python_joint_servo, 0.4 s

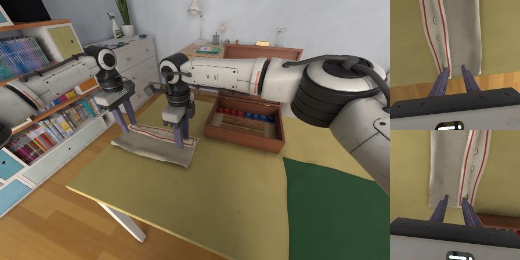R joints 100 -4 -102 58 -77 84 -10, 527 44 45, 2 -1 -100, 94 -34 3, 40. L joints 87 30 -78 57 81 -96 -84, 610 267 45, 3 0 -100, -94 34 -3, 39. Torso joints 215. Base. Head 0 42. Camera 154 0 431, 74 0 -67, 0 -100 0
right.servo_j([1.737, -0.063, -1.780, 1.012, -1.338, 1.474, -0.176])
right.gripper.move(0.040)
left.servo_j([1.515, 0.530, -1.359, 1.000, 1.422, -1.673, -1.461])
left.gripper.move(0.039)
torso.move(0.215)
base.move(0.000, 0.000, 0.000)
head.move(-0.001, 0.731)

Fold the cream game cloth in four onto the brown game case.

right.servo_j([1.733, -0.119, -1.775, 0.970, -1.336, 1.480, -0.160])
right.gripper.move(0.016)
left.servo_j([1.499, 0.552, -1.349, 1.082, 1.432, -1.682, -1.410])
left.gripper.move(0.016)
